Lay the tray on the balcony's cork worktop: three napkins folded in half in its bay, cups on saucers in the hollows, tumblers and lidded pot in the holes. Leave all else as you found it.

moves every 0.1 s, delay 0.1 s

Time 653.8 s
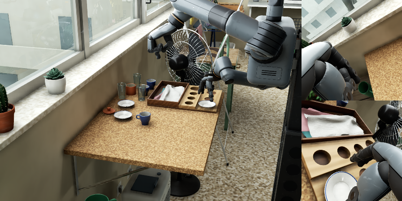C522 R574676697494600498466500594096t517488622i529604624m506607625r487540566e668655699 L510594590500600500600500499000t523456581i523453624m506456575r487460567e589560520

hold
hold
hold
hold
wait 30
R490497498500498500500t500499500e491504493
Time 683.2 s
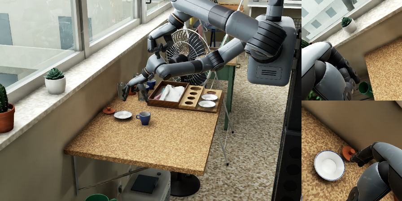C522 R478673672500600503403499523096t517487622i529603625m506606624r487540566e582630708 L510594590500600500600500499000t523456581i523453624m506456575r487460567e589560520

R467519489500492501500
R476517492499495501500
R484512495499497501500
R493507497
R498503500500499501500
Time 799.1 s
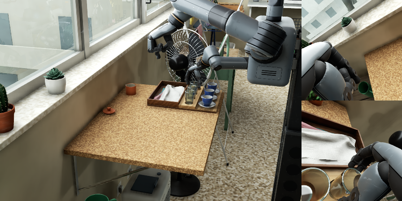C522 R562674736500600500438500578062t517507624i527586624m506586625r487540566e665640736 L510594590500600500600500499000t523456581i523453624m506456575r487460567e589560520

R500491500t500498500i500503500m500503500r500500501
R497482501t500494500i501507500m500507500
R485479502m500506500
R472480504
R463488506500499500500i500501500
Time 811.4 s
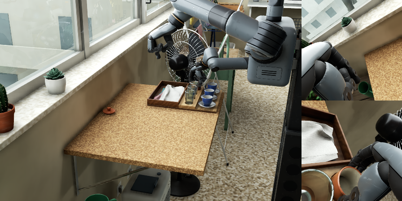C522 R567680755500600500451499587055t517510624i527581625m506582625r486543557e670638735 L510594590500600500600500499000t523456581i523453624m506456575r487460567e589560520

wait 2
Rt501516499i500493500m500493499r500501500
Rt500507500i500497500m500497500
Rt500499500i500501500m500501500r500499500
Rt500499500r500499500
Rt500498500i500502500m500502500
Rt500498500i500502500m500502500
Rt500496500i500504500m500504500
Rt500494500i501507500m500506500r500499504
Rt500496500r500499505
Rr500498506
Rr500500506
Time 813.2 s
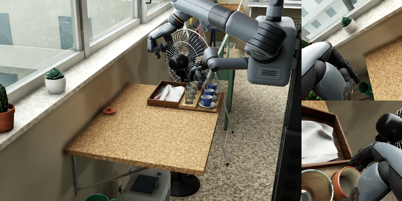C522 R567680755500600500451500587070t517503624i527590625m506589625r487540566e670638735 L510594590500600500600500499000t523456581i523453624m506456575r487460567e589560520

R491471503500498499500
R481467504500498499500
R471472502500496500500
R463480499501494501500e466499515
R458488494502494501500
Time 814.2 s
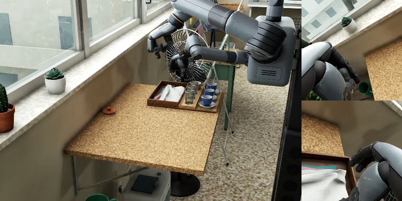C522 R534663749498600503436496576069t517504624i527590625m506590625r487540566e637639743 L510594590500600500600500499000t523456581i523453624m506456575r487460567e589560520

R465500480501491502500
R471500481501492501500e477498498
R479500484501494501500e483498499
R486499489500496501500
R493499494
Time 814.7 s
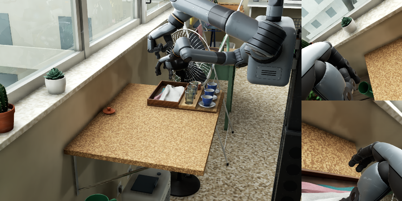C522 R519663739496600505426493567069t517504624i527590625m506590625r487540566e624639741 L510594590500600500600500499000t523456581i523453624m506456575r487460567e589560520

hold
hold
hold
B500500505
B500500518
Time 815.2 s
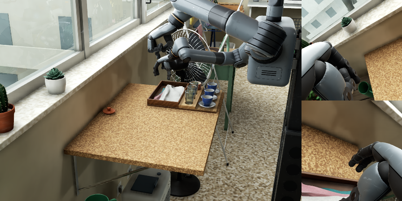C522 R517663738495600504425493566069t517504624i527590625m506590625r487540566e624639741 L510594590500600500600500500000t523456581i523453624m506456575r487460567e589560520

R500500499 L500500499 B500500536
R499500498 B500500553
R499499497 L501500496 B500500562
B500500562
B500500555
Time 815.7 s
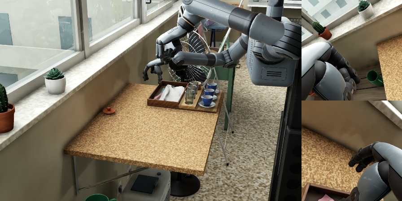C522 R500662712494600503414493551069t517504624i527590625m506590625r487540566e604639735 L521594565500600500598500518000t523456581i523453624m506456575r487460567e612560512

B500500542
B500500524
L499500503
R500501503 L498500503
hold
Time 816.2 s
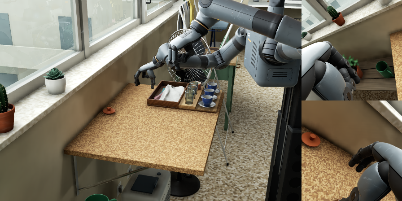C522 R494663701494600503410493543069t517504624i527590625m506590625r487540566e596639732 L527594556500600500597500526000t523456581i523453624m506456575r487460567e622560510

hold
R501499499
hold
hold
hold
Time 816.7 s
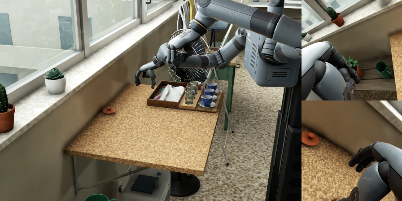C522 R494662701494600503410493543069t517504624i527590625m506590625r487540566e596639732 L526594556500600500597500526000t523456581i523453624m506456575r487460567e621560510

R494501497500499500500t500503500i500497500m500498500
R487503493t500508500i499492500m500492500
R479505488500498501500t500512500i499488500m500488500
R474506486501497501500t500512500i499488500m500488500
R472508485501496501500t500511500i499488500m500488500
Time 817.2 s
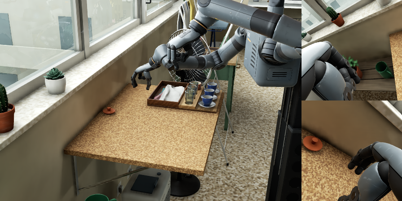C522 R487664697493600503409493541052t517512624i527581625m506581625r487540566e592639729 L526594556500600500597500526000t523456581i523453624m506456575r487460567e621560510

R472508485500496501500t500509500i500495500m500495500
R472509486500496502500t500502500i500495500m500495500
R472509487500496502500t500502500
R473510486500496502500
R472511486500496502500t501507499i500496499m500496499r500500499
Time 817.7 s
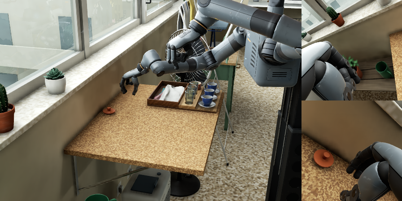C522 R470670689491600503406491534033t517521624i526571625m506571625r487540566e578636719 L526594556500600500597500526000t523456581i523453624m506456575r487460567e621560510

R472513487501496502500t500501500i500499500m500499500r500500501
R472514489501496502500i500501500m500501500
R473515490500496502500t500498500m500502500r500500501
R474515492500497502500
R477516495
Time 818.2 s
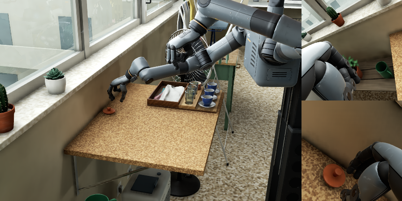C522 R457677683489599503404489527031t517523623i526571625m506571624r487540567e570633710 L526594556500600500597500526000t523456581i523453624m506456575r487460567e621560510

R481515497
R485512498
R490508499
hold
R499501501
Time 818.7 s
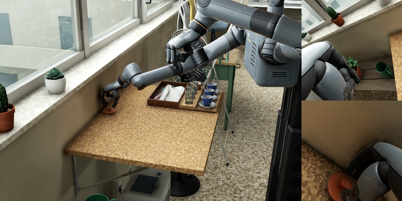C522 R448683681489599503404488526032t517523623i526571625m506571624r487540567e563628699 L526594556500600500597500526000t523456581i523453624m506456575r487460567e621560510

R500500501
hold
hold
R499502500
R498504501
R498505500
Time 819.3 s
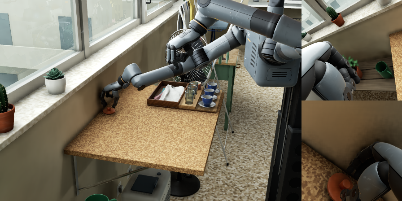C522 R448684681488599503404488527032t517523623i526571625m506571624r487540567e563628698 L526594556500600500597500526000t523456581i523453624m506456575r487460567e621560510

R500499500
hold
R500499501
hold
hold
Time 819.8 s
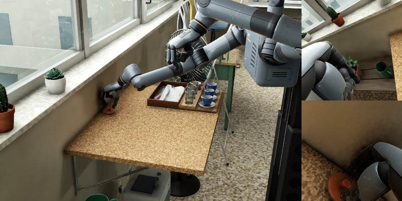C522 R448684682488599504404488527031t517523623i526571625m506570624r487540567e563628699 L526594556500600500597500526000t523456581i523453624m506456575r487460567e621560510

hold
hold
R500502500499499502500
R501504499500499503500m500501501
R502505500
R501505500
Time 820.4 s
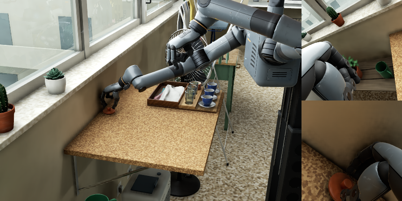C522 R448685681486599503405485526032t517523623i526571625m506571625r487540567e564629699 L526594556500600500597500526000t523456581i523453624m506456575r487460567e621560510

R500504500
R500504500m500499499
R500504500
R500504500
R500503500
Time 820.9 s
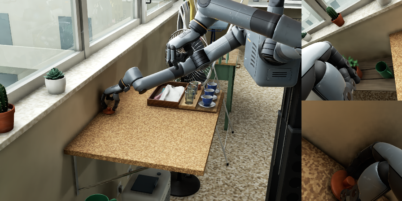C522 R448687681486599503405485526031t517523623i526571625m506570624r487540567e564630698 L526594556500600500597500526000t523456581i523453624m506456575r487460567e621560510

R500500500
hold
hold
hold
hold
hold
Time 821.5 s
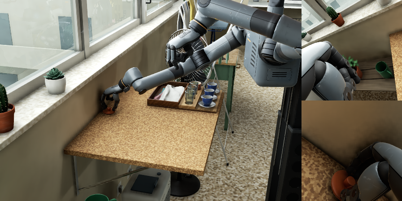C522 R448687681486599503405485526031t517523623i526571625m506570624r487540567e564629698 L526594556500600500597500526000t523456581i523453624m506456575r487460567e621560510

hold
Rt500504500i500495500m500496500
R500500500500501499500
Rm500496500
R500500499500500498500t500503500i500495500m500496500
Rt500503500i500495500m500496500
R501500500499500499500m500496500
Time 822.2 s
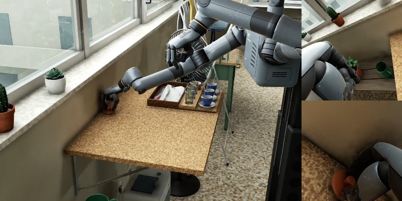C522 R448687681488599503404487526021t517527623i525565625m506565624r487540567e563629697 L526594556500600500597500526000t523456581i523453624m506456575r487460567e621560510

Rt500503500i500495500m500495500
R500500501500500499500t499503500i500495500m500495500
Rt499503500i500495500m500495500
Rt500499500i500499500m500495500
Rt501503499i500498499m500499499r500500499
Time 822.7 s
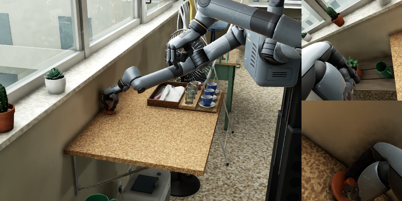C522 R448688681489599503404489526013t517529624i525559625m506559625r487540567e563628697 L526594556500600500597500526000t523456581i523453624m506456575r487460567e621560510

Rt501507498i500497498m500498498r500500497
Ri500498499m500499499
Ri500497499m500498499r500500497
Rr500500497
Rm500497499r500500497
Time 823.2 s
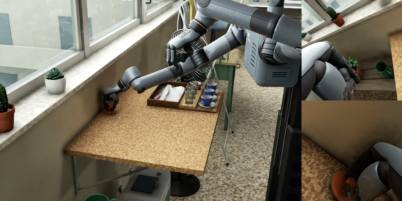C522 R448688681489599503404489527012t517531623i525559624m506559624r487540563e563628697 L526594556500600500597500526000t523456581i523453624m506456575r487460567e621560510

Rr500500497
Rr500500497
R502496500
R505488500t501507499r500501498
R510482502500502500500r500501498
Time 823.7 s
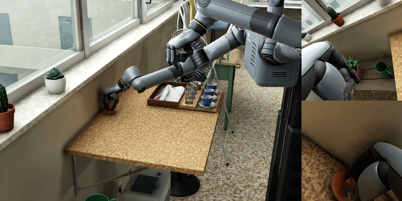C522 R449686681489599503404489526011t517531623i525558624m506559624r487540559e563629697 L526594556500600500597500526000t523456581i523453624m506456575r487460567e621560510

R517477505500504500500i500496499m500497498
R523476511500506500500t501508498m500496498r500501498
R528479516500507500500i500495499
R529484518500507500500r500501499
R528488520500507499500
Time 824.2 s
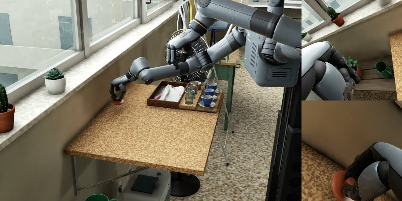C522 R461674688488599504408488537011t517531623i525558625m506559624r487542557e573635711 L526594556500600500597500526000t523456581i523453624m506456575r487460567e621560510

R528491521500508499500r500501500
R527492521500508499500
R527492523500508499500e520505519
R528493525500508499500e521504519
R529494526500508499500e522505517
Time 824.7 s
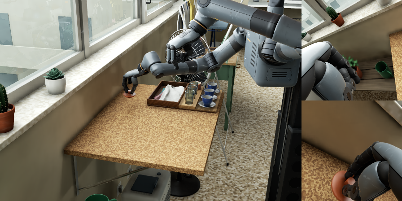C522 R476669700489599506414488550011t517531623i524558625m506559624r486543557e585639722 L526594556500600500597500526000t523456581i523453624m506456575r487460567e621560510

R529496526500508499500e523505515
R528496526500508500500e523504515
R528497526500508500500
R528498526500508499500
R528498525500508499500
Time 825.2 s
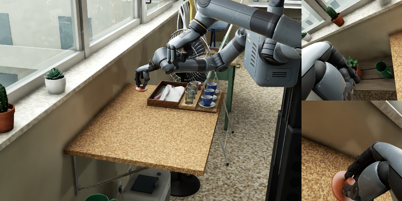C522 R491667714490599507422488562011t517531623i524558625m506559624r486543557e598642730 L526594556500600500597500526000t523456581i523453624m506456575r487460567e621560510

R528499524500508499500
R528500525501508499500
R528500526501508500500
R528499526500508500500
R528499526500507499500e526497510
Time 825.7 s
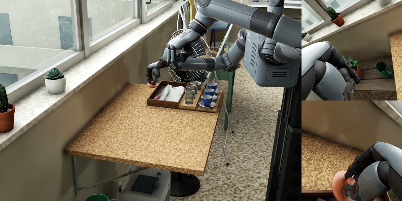C522 R507667728491599508432488573011t517531623i524558625m506559624r486543557e612643735 L526594556500600500597500526000t523456581i523453624m506456575r487460567e621560510

R528500525500507499500e526496510
R528500525500508500500
R528500524500508500500
R529500523500507499500
R530500522500507499500
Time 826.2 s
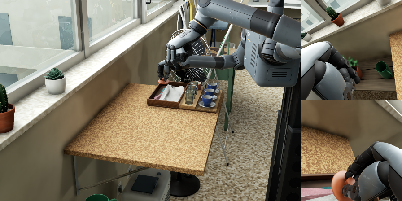C522 R522667742493599509443489581011t517531623i524558625m506559624r486543557e626641738 L526594556500600500597500526000t523456581i523453624m506456575r487460567e621560510

R531499520500508500500
R531500518500508500500
R532501518501507500500e529494500
R534501518501507499500e530492500
R536501516500507499500
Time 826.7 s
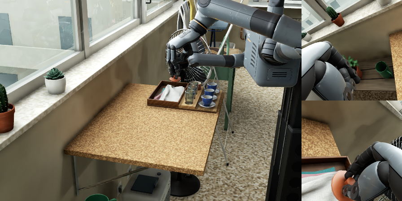C522 R539667752494599510454488588011t517531623i524558625m506559624r486543557e642639738 L526594556500600500597500526000t523456581i523453624m506456575r487460567e621560510

R536502514500507500500
R536503509500507500500
R535503503500507499500
R533504498500506499500e528493489
R529505495500504500500e527492490
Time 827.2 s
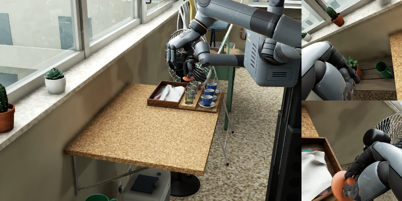C522 R559669756496599510465489593011t517531623i524558625m506559624r486543557e659636732 L526594556500600500597500526000t523456581i523453624m506456575r487460567e621560510

R523506495500503500500e522493490
R517505496
R511503497500501499500
hold
hold
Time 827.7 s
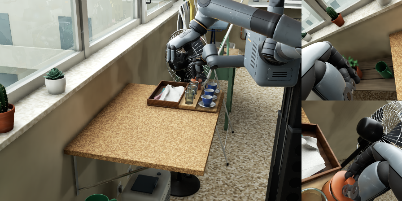C522 R567671754496599510468489594011t517531623i524558625m506559624r486543557e667633729 L526594556500600500597500526000t523456581i523453624m506456575r487460567e621560510

Rt500508497m500497499
R500500500
R500501501
R499502501
R499502501
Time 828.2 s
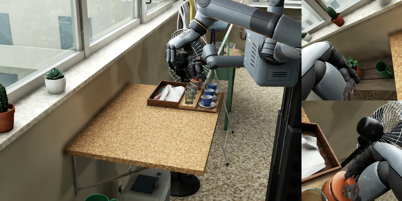C522 R566671755496599510468489594011t516531623i524558625m506559624r486543557e667634729 L526594556500600500597500526000t523456581i523453624m506456575r487460567e621560510

R499503501
R499503500
R500503500
R500503500
R500503500
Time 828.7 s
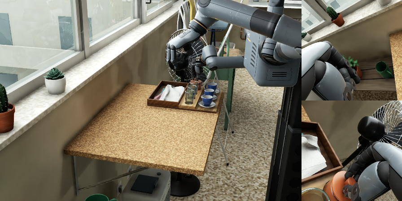C522 R566673755497599510468489594011t516531623i524558625m506559624r486543557e667634729 L526594556500600500597500526000t523456581i523453624m506456575r487460567e621560510

R500502500
R500502500
R501503500
hold
R500502500
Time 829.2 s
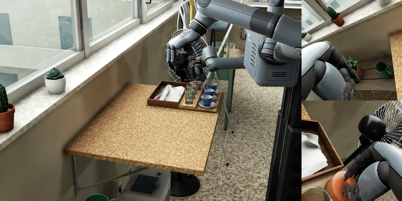C522 R566674755496599510468489594011t516531623i524558625m506559624r486543557e667634728 L526594556500600500597500526000t523456581i523453624m506456575r487460567e621560510

R500502500
R500500500t502508499m500496499
hold
hold
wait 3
R500500500t502507498
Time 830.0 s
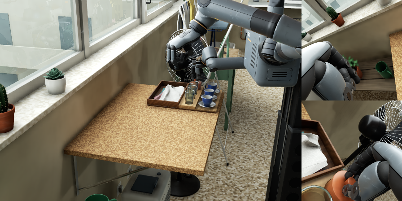C522 R566674755497599510468489594010t517532623i524558625m506559625r486543557e667634728 L526594556500600500597500526000t523456581i523453624m506456575r487460567e621560510

R500499500t501503499i500498499m500498499
Rt500499500i500501500m500501500
Ri500501500
Rt500499500i500502500m500502500
Rt500498500i500502500m500502500
